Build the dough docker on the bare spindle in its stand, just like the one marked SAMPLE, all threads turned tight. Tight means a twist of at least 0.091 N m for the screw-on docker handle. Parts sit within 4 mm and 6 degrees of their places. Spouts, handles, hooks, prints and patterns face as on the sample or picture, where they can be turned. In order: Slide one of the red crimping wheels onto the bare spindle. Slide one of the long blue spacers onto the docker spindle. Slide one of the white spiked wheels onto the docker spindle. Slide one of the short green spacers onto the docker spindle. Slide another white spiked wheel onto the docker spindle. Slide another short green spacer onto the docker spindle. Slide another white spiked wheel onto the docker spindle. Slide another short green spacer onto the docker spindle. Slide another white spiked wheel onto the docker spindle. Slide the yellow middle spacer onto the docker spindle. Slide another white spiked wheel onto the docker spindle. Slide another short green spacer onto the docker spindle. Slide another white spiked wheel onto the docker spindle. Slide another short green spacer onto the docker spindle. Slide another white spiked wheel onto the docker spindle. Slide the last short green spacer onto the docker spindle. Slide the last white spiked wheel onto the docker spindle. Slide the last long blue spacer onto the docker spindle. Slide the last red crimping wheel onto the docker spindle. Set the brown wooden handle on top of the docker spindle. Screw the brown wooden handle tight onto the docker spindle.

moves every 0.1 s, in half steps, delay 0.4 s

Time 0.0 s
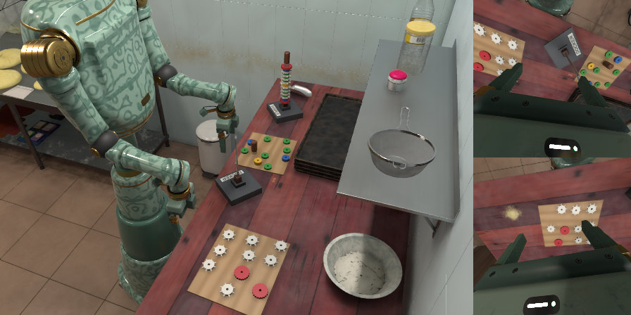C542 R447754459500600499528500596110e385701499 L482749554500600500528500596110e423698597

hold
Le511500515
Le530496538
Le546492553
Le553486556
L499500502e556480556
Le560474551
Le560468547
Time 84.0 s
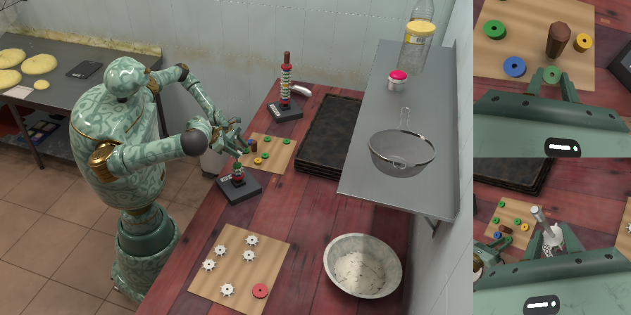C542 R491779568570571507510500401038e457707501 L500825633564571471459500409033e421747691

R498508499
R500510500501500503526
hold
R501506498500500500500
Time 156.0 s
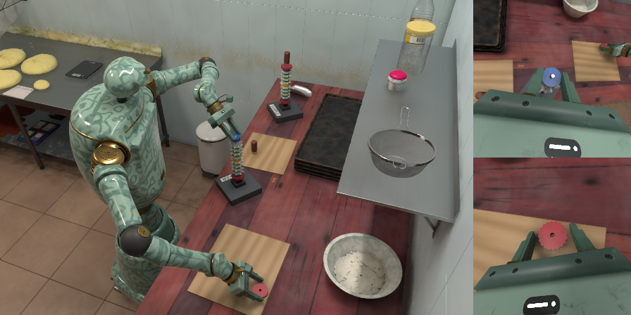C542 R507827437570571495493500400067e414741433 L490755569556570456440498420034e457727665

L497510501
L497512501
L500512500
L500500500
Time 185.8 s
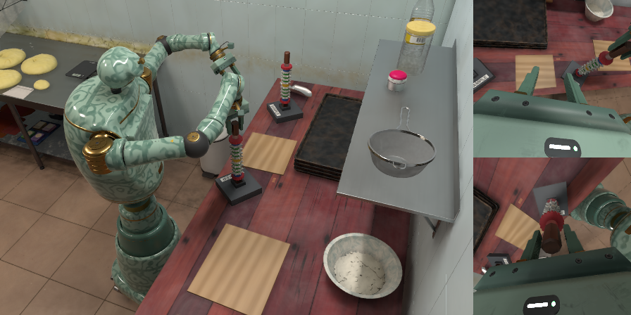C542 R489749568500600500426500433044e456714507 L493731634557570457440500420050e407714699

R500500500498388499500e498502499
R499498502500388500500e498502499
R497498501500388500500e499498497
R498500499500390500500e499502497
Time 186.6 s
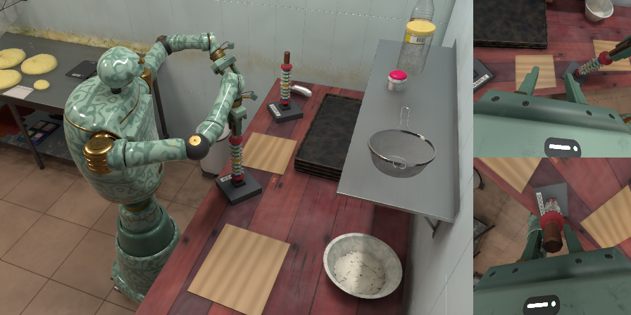C542 R489748568500600500562500421044e456716509 L493731634557570457440500420050e407714699

R498500499500486500500
hold
hold
R497498501500500500485
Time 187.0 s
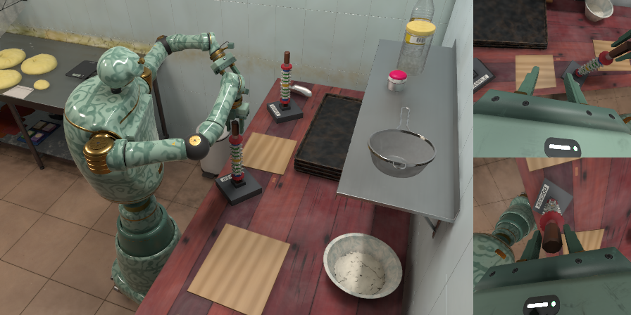C542 R489748568500600500595500470044e456717509 L493731634557570457440500420050e407714699

hold
hold
hold
hold
hold
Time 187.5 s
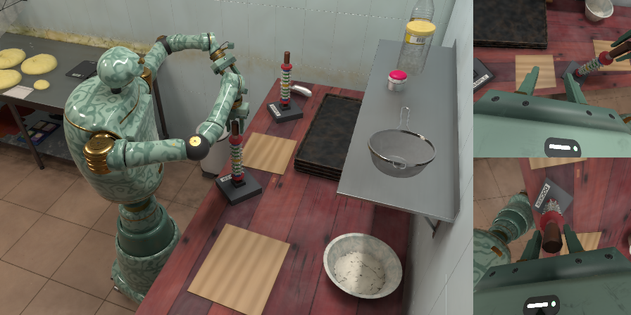C542 R489749568500600500596500472035e456717509 L493731634557570457440500420050e407714699

R500500500500544500500
R500500500500588500500
R500500500500610500500
R499500497501612498500
R499500497501612498500
R500500500500610500500
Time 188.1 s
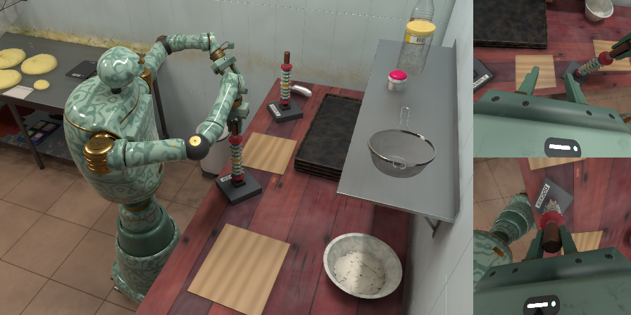C542 R489749568500600500592500462031e456716509 L493731634557570457440500420050e407714699

R500500500500610500500
R500500500500610500500
R498500499500610500500
R498500499500610500500
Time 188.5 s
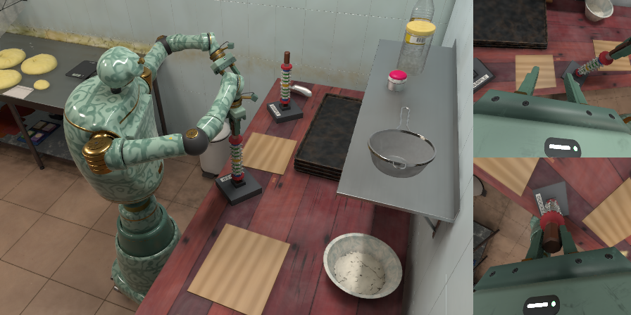C542 R489749568500600500537500407031e456708506 L493731634557570457440500420050e407714699

R498500499500610500500
R500502500500610500500
R500502500500610500500
R499502497500612500500
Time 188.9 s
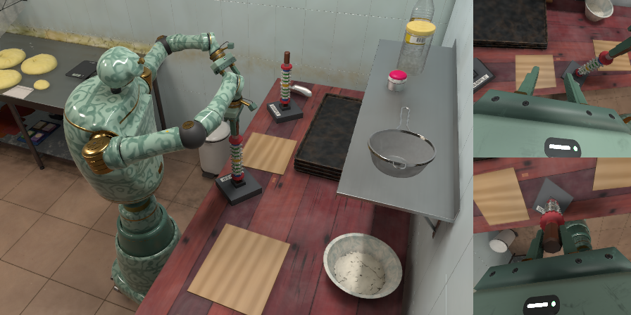C542 R489748568500600500460500408031e455700506 L493731634557570457440500420050e407714699

R499502497500612500500
R498502499500610500500e485462511
R500502500498610499500e487470515
R500502500498610499500e494488508
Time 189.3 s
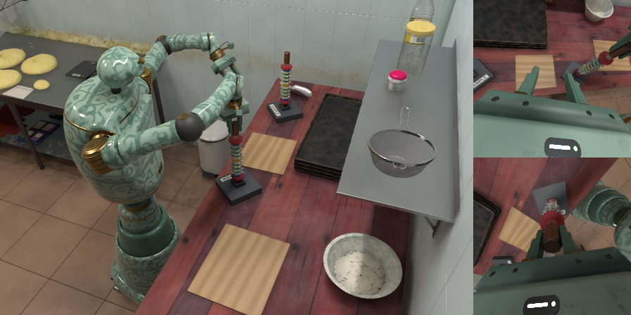C542 R489748569500600500407500464031e453693506 L493730634557570457440500420050e407714699

R500502500500610500500e499498502
R499502497500610500500e500500500
R499502497500610500500e500500500
R498502499498610499500e501504498
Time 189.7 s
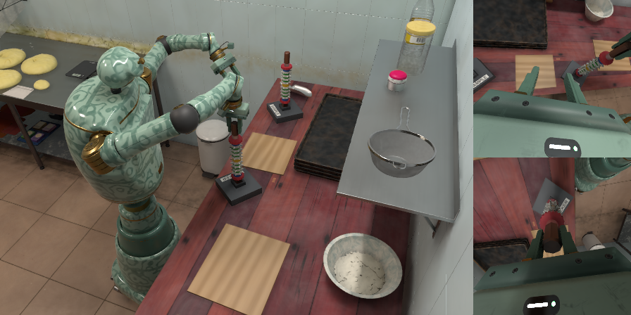C542 R489748568500600500409500542031e450686508 L493731634557570457440500420050e407714699

R498502499498610499500e501504498
R498502499500610500500e501500503
R499502497500610500500e500500500
R500502500498604499500e500504500
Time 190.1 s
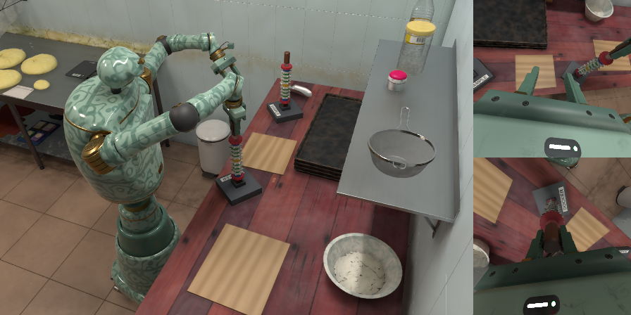C542 R489748568500600500466499594031e450685508 L493731634557570457440500420050e407714699

R500502500498566499500
R498502499500526500500
hold
hold
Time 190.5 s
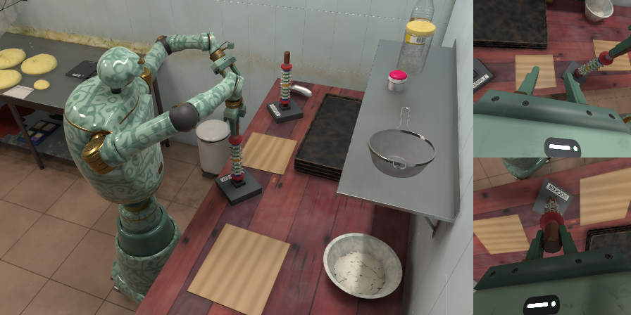C542 R489748568500600500544500590031e450685508 L493731634557570457440500420050e407714699

R500502500
R500500500500500500500
hold
hold
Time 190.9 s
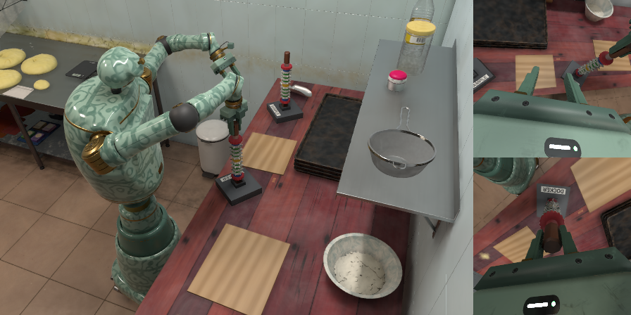C542 R489748568500600501569500572031e450686508 L493730634557570457440500420050e407714699

hold
R498500499500498500513
hold
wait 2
R499498502500492500500
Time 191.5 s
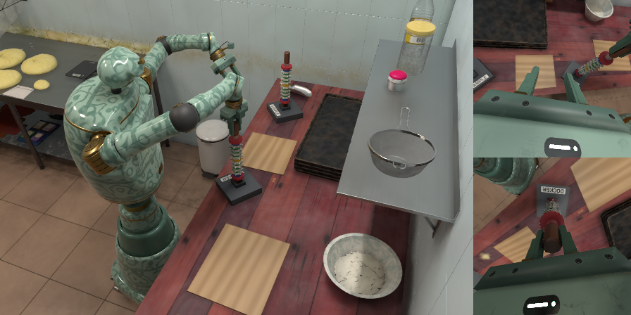C542 R489748568500600501569500572031e450686508 L493731634557570457440500420050e407714699

R499500502498454499500
R500500500498414499500
R500500500500394500500
R498500499500392500500
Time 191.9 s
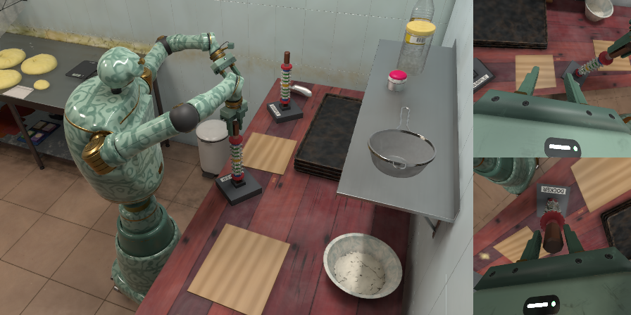C542 R489749568500600501569500573044e450686508 L493731634557570457440500420050e407714699

R498500499500392500500
R499500502500390500500
R500500500500390500500
R498500499498392499500
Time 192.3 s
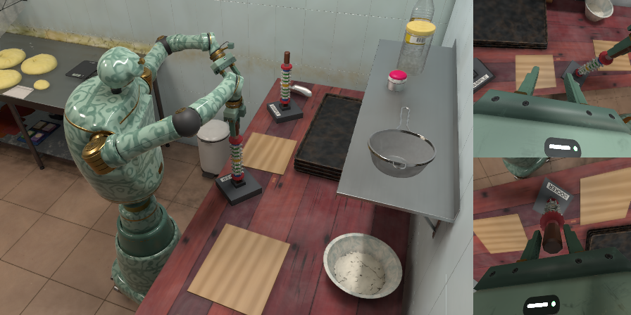C542 R489749568500600500525500597044e452690507 L493731634557570457440500420050e407714699

R498498499498392499500
R499498502500390500500
R499500502499390502500
R500500500498392499500
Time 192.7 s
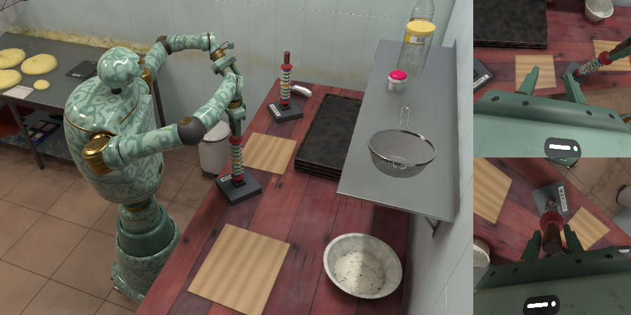C542 R489749568500600500449500586044e454698505 L493731634557570457440500420050e407714699

R498500499498392499500
R498500499500390500500
R498500499500390500500e502540508
R499498502500392500500
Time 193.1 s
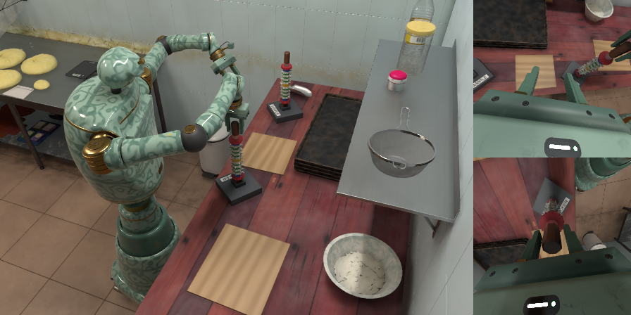C542 R489749568500600500403500525044e456706506 L493731634557570457440500420050e407714699

R499498502498392499500
R498500499498390499500e499512504
R498500499500390500500e499502497
R498498499500392500500e500500500
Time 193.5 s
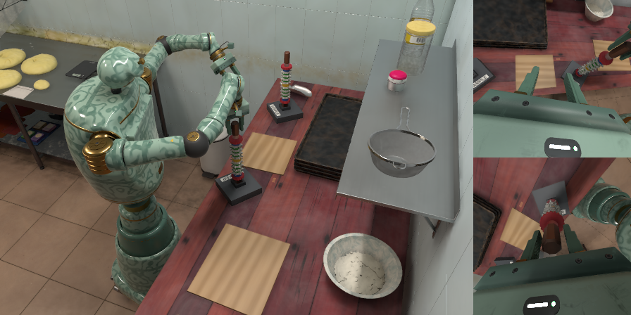C542 R489749568500600500414500449044e456713507 L493730634557570457440500420050e407714699

R500498500500392500500e500500500
R500500500500390500500e500500500
R498500499500390500500e500502500
R498498499500390500500e500500500
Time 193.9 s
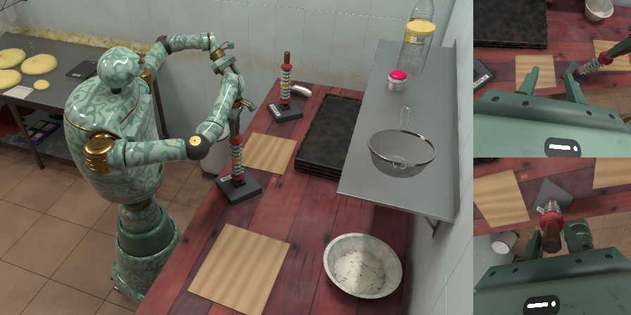C542 R489749568500600500485500401044e456717509 L493731634557570457440500420050e407714699

R497500501501390498500e501500498
R500500500501396498500e501500498
R500498500500420500500
R500498500500450500500e501498503
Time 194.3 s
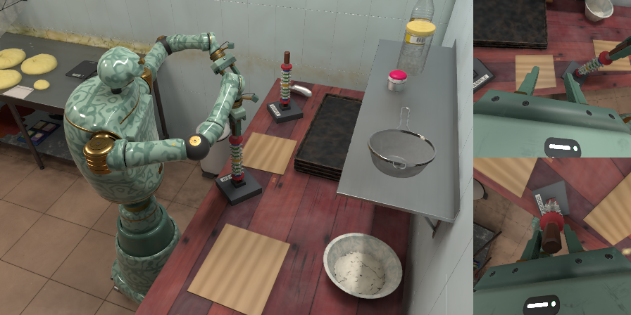C542 R489749568500600500551500414044e456717509 L493730634557570457440500420050e407714699

R497500501500478500500
hold
hold
R500498500500500500485
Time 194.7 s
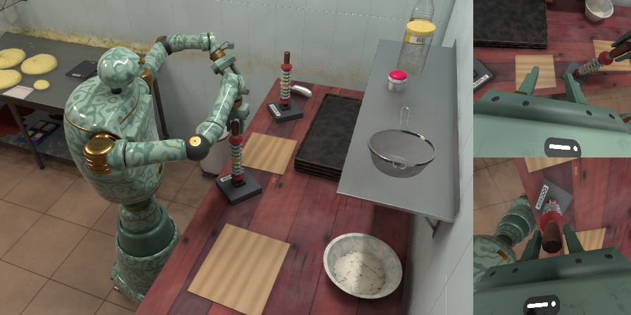C542 R489749568500600500595500468044e456717509 L493731634557570457440500420050e407714699

hold
hold
R498500499
hold
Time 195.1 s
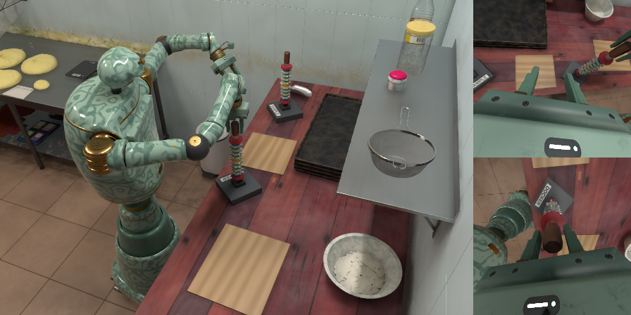C542 R489749568500600500597500477044e456717508 L493731634557570457440500420050e407714699

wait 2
R500500500500544500500
R500500500500590500500
R498500499500612500500
R498500499500612500500
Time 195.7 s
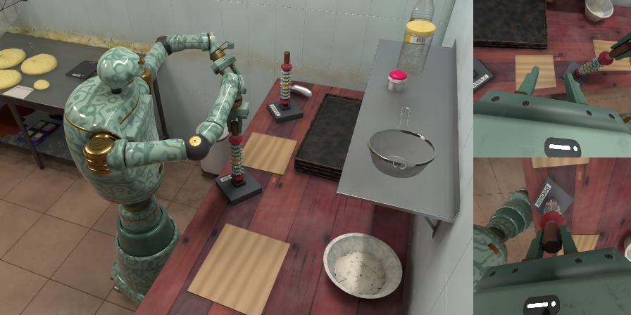C542 R489749568500600500597500478031e456717508 L493731634557570457440500420050e407714699

R498500499500612500500
R500500500500612500500
R500500500500612500500
R498500499500612500500
